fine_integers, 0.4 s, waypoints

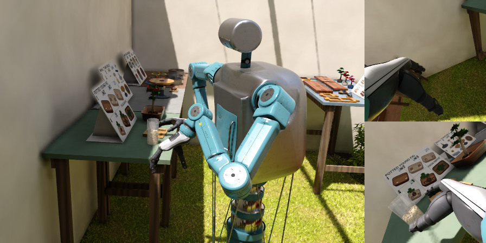R 266 -474 72, 92 34 -17, 35 -94 0, 88, tips 15 -5 125, 21 98 125, 4 99 125. L 395 109 121, 0 0 -100, -100 0 0, 96, tips 15 12 123, 21 -106 124, 4 -106 125. Base. Camera 722 1282 678, -29 -91 -30, -96 29 4
26595,-47376,7229,-22122,-3983,-18577,8811,1502,-475,12467,2095,9807,12513,400,9866,12534,39472,10882,12058,22203,-22198,-26,9600,1522,1198,12310,2118,-10567,12423,410,-10621,12529,0,0,0

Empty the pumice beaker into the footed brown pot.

35525,-44623,4678,-22146,-3993,-18553,8791,1508,-469,12469,2092,9820,12510,405,9817,12525,39482,10879,12053,22215,-22207,-2,9600,1522,1198,12310,2118,-10567,12423,410,-10621,12529,5,-2,-1
